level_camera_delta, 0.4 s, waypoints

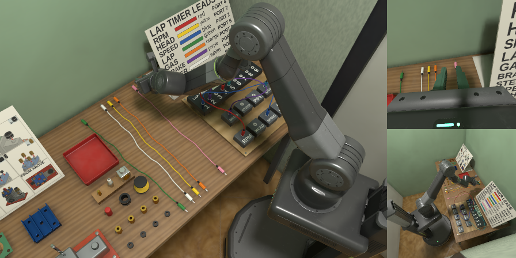R -183 892 819, -53 59 61, 78 4 63, 20. Base. Camera 1042, 1 83 56, 100 -1 0

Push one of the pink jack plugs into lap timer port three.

R467580556505495498500 B500500500
